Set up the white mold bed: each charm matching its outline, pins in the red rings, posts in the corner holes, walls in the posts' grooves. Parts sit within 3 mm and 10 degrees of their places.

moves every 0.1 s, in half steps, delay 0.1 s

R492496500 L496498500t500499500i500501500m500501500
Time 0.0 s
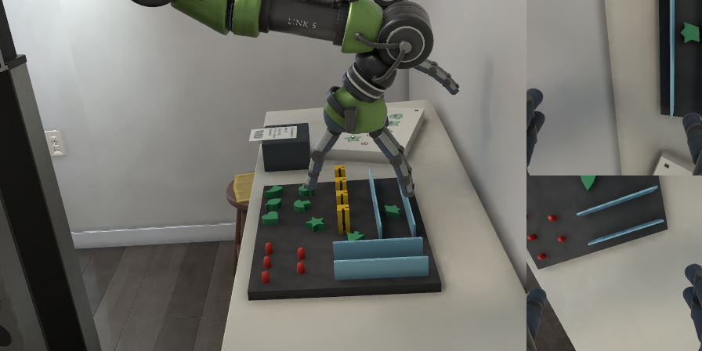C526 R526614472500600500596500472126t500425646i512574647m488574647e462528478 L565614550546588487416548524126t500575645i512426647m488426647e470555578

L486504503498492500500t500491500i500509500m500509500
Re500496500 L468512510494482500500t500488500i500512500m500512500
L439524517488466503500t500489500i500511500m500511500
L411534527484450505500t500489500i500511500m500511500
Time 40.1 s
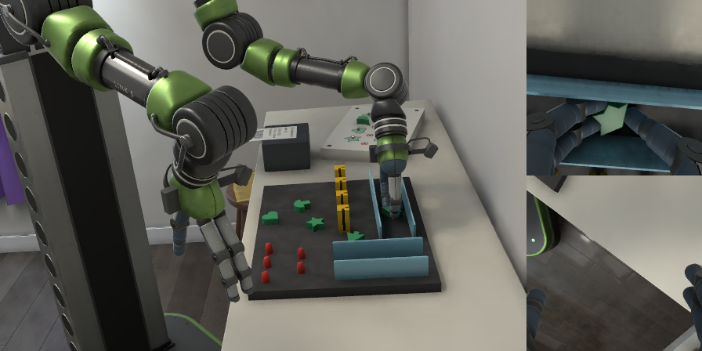C526 R470624439500600500563500422126t500425646i512574647m488574647e421537480 L549659531500600500493500400017t500517646i512485647m488481647e476583589

Lt500484492i500510495m500513495
Lt500486494
Lm500512496
Lt500488496i500509497
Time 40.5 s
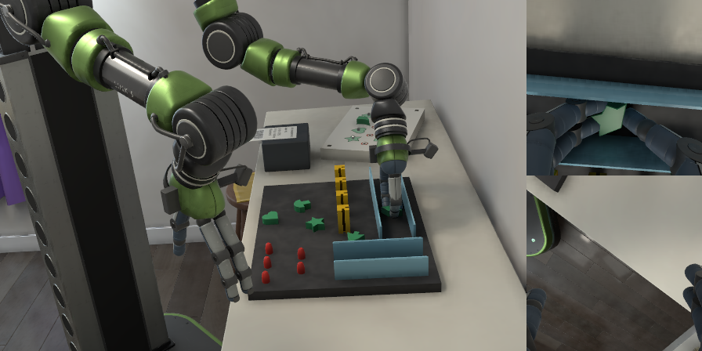C526 R470624439500600500563500422126t500425646i512574647m488574647e421537480 L549659530500600500493500400014t500515644i512485646m488481646e476583589

hold
hold
L498480502
L498458504500502498500
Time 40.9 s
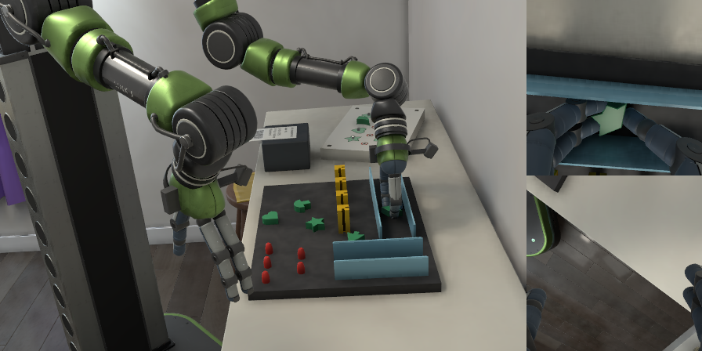C526 R470624439500600500563500422126t500425646i512574647m488574647e421537480 L549659530500600500493500400015t500515645i512485646m488481646e476583589

L499438520500516498500
L502430544500532500500
L508442580500552500500
L514460609502566496500t500486494i500511496m500514495
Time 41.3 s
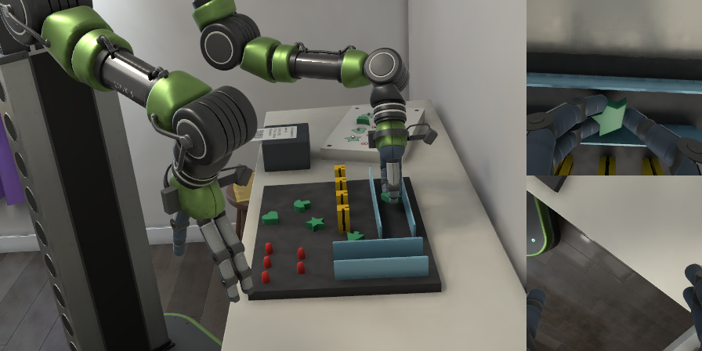C526 R470624439500600500563500422126t500425646i512574647m488574647e421537480 L549651533501600500486500401015t500515645i512485646m488481646e475583591

L517480627499574488500t500484493i500512495m500516494
L515492631499576482500t500482492i500514495m500517493
L513498631500574472500
L513500629502570464500t500483492
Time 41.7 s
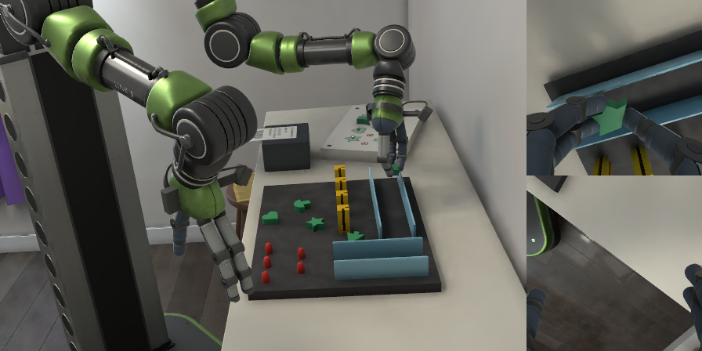C526 R470624439500600500563500422126t500425646i512574647m488574647e421537480 L553646552506600498449502414014t500515644i512486646m488482646e476584596

L511502628506568462500
L511502626512566459500
L511502630522566465500
L513502631528566468500
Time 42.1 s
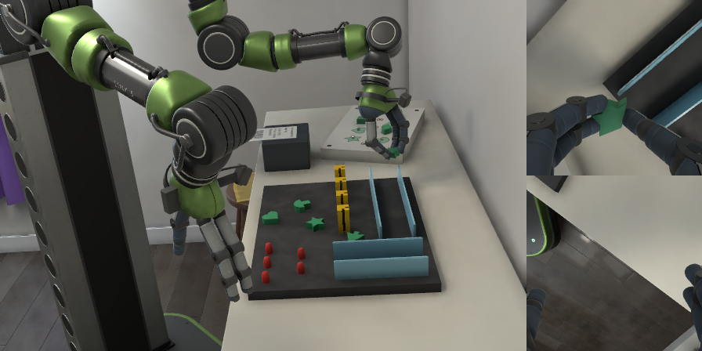C526 R470624439500600500563500422126t500425646i512574647m488574647e421537480 L556646574526596493421518441014t500515644i512486646m488482646e470586603

L516502635535568476500
L518502637539568484500
L518502639542568492500
L520500639542568500500
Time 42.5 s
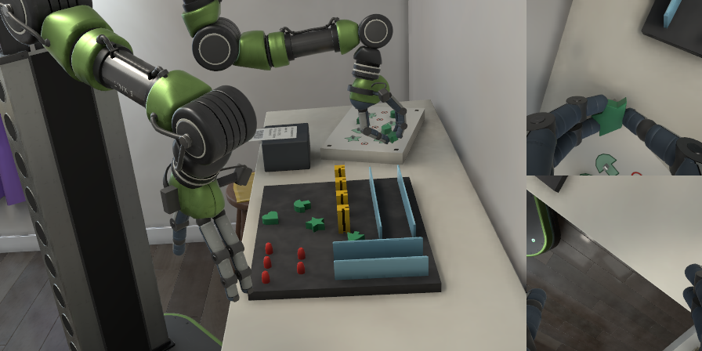C526 R470624439500600500563500422126t500425646i512574647m488574647e421537480 L559647596540592496410538480014t500515644i512486646m488482646e467587606

L520500639540568506500
L520500637539568512500
L519504631531568524500
L521506621524566535500
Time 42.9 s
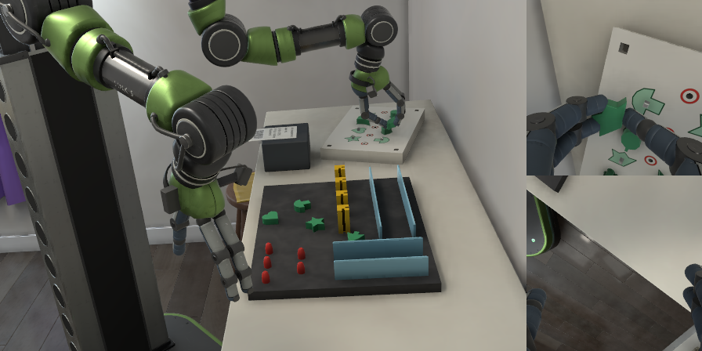C526 R470624439500600500563500422126t500425646i512574647m488574647e421537480 L563647619538593501410536525014t500515644i512486646m488482646e471586609

L520512607512560543500
L517516589505552546500
L512520565498542538500
L506522542497530526500
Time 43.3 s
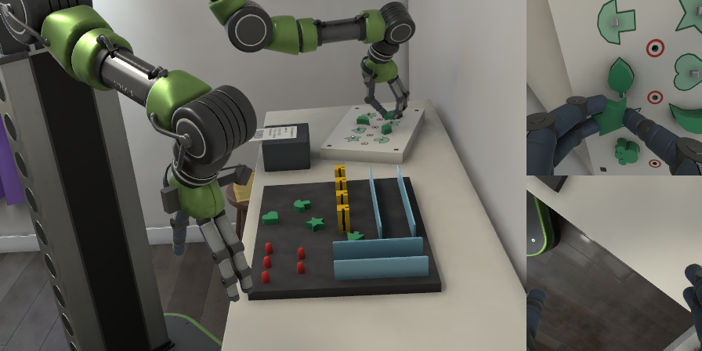C526 R470624439500600500563500422126t500425646i512574647m488574647e421537480 L566650638517599499420514559014t500515644i512486646m488482646e486580614

L501516522499518514500
Lt500486494i500512495m500516494
Lt500490496i500509496m500513495
hold
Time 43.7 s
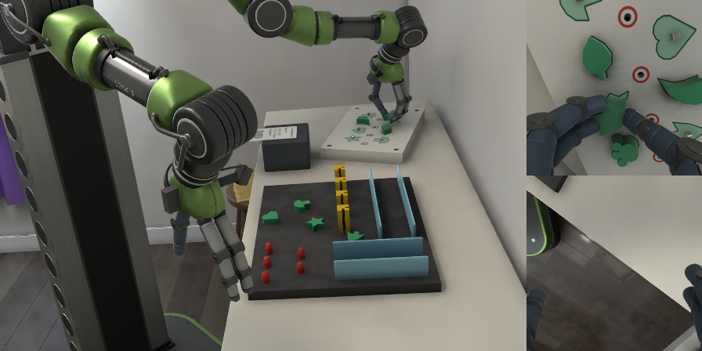C526 R470624439500600500563500422126t500425646i512574647m488574647e421537480 L567653643504600497428505569014t500515644i512486646m488482646e495575617

hold
Li500508497
L498498500500502500500
L500498500498502502500
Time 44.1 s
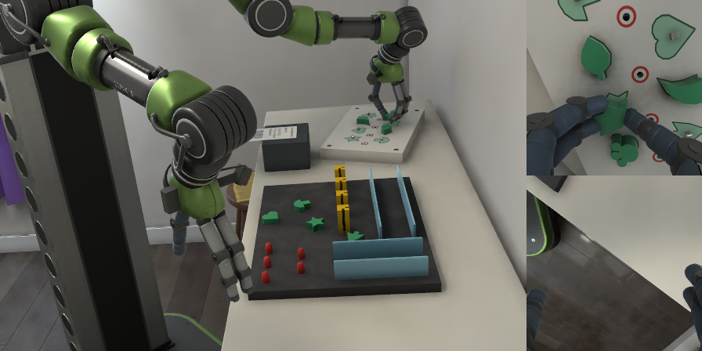C526 R470624439500600500563500422126t500425646i512574647m488574647e421537480 L567653643504600497428505569014t500516644i512486646m488482646e495575617

L500502500498504502500
L500506500
L498510500
L498510500
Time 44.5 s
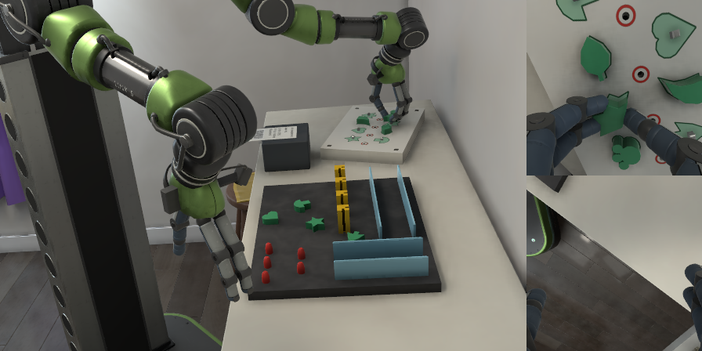C526 R470624439500600500563500422126t500425646i512574647m488574647e421537480 L567654643503600496429505570014t500516644i512486646m488482646e496574617

L498510500
L496512500t500487495m500513495
L498510500t500488496m500512495
hold
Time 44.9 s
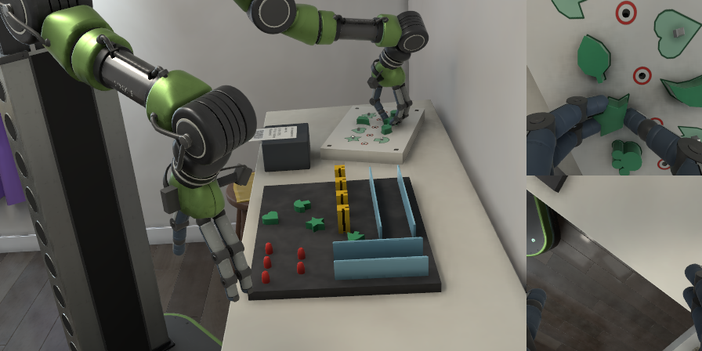C526 R470624439500600500563500422126t500425646i512574647m488574647e421537480 L568656643503600496429505571014t500516644i512486646m488482646e497573618

Li500509497m500513495
Lt500486494i500510496m500515494
Lt500484493i500512495m500516493
Lt500483493i500513495m500517493
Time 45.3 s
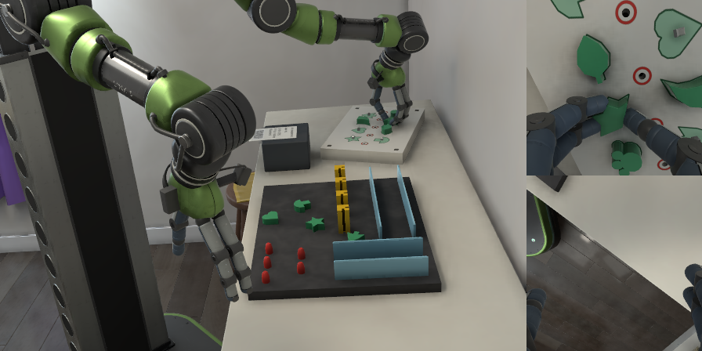C526 R470624439500600500563500422126t500425646i512574647m488574647e421537480 L568656643503600496429505571014t500516644i512486646m488482645e498573618

hold
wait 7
L496502500t500487495i500510496m500514495
L496500500t500495498i500504498m500505498
Lt500501500i500499500m500499500
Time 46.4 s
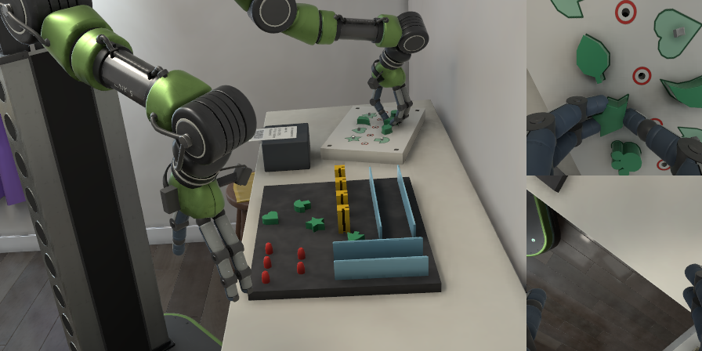C526 R470624439500600500563500422126t500425646i512574647m488574647e421537480 L568656643503600496429505571014t500515644i512486646m488482645e498573618

L496498500t500502500i500498500m500498500
Lt500503500i500497500m500498500
L496494500500498500500t500503500m500498500
L494478498502494498500t500503500i500498500
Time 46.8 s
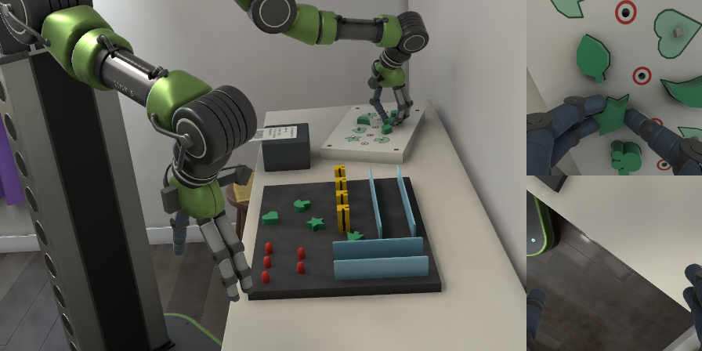C526 R470624439500600500563500422126t500425646i512574647m488574647e421537480 L568656643503600496429505571019t500517644i512483646m488480646e497573618

L494460494502488492500i500497500
L485448475505480476500t500503501i500496500
L473442453506472460500i500498501m500501501
L454450424505464448500t500499500i500502500m500502500
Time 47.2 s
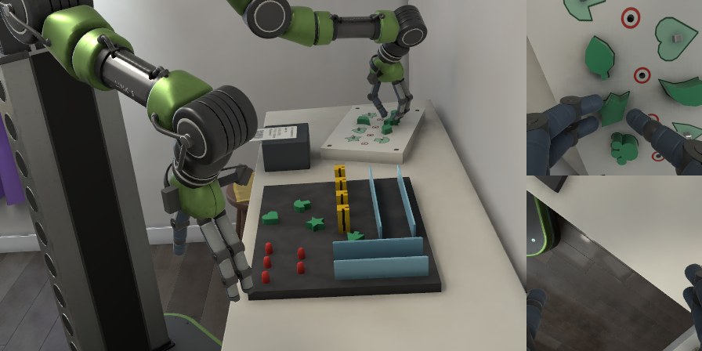C526 R470624439500600500563500422126t500425646i512574647m488574647e421537480 L567651642508600498425507566024t500520644i512480646m488478646e492576616

L442458399499458444500t500501501i500500501m500501501
L431470378489456451500
L428480366478456463500
L428488360471458478500i500499500
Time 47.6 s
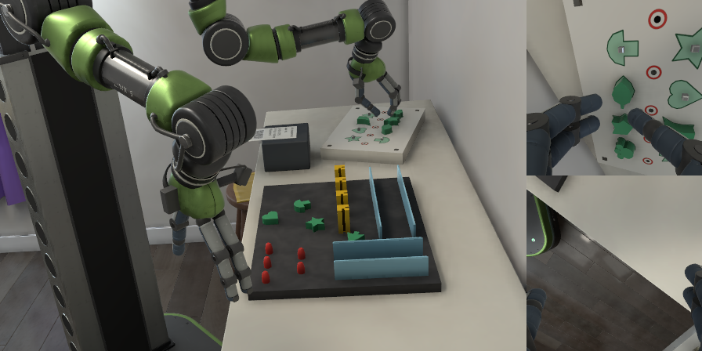C526 R470624439500600500563500422126t500425646i512574647m488574647e421537480 L560644627537593503418531548025t500522645i512480647m488479647e467587609

L428494358465460488500
L430496358464462496500
L428496358462464500500
L430496358462468504500
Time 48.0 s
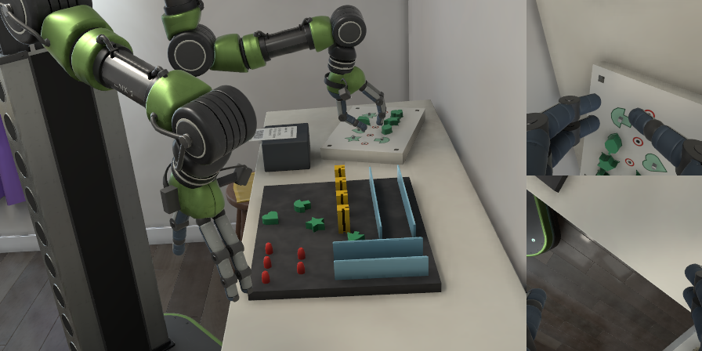C526 R470624439500600500563500422126t500425646i512574647m488574647e421537480 L548642604546589498414546521026t500522646i512479647m488479647e451590607

L428496358462470508500
L430496358463472514500
L430496358465472518500
L432494356467472522500
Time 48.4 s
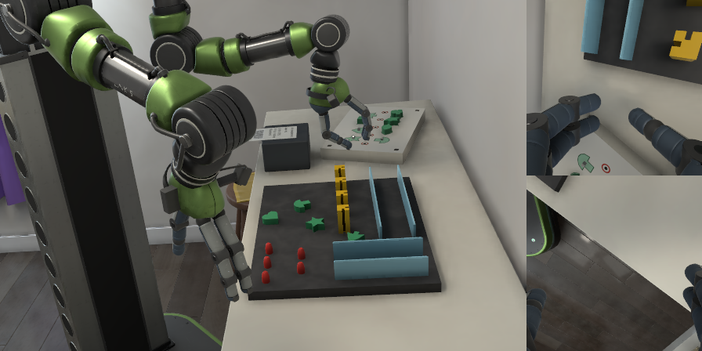C526 R470624439500600500563500422126t500425646i512574647m488574647e421537480 L536642580544589488410544495026t500522646i512479647m488479647e443590607

L432496356472472528500
L432496356480470533500
L432498356488468541500
L436504355503466548500
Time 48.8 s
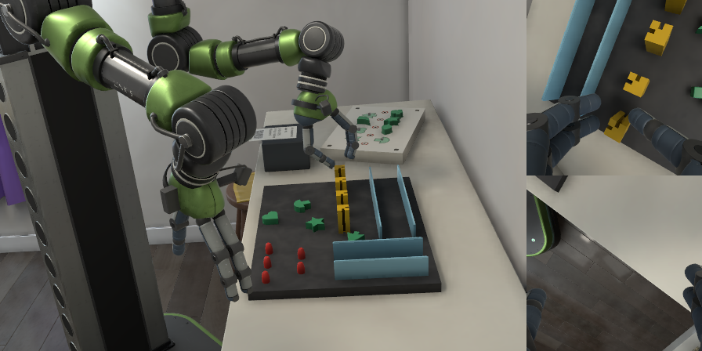C526 R470624439500600500563500422126t500425646i512574647m488574647e421537480 L525641556534592481408529474026t500522646i512479647m488479647e444590607

L438514361515464553500
L447532377523462549500
L456552398522460539500
L470560434515468525500
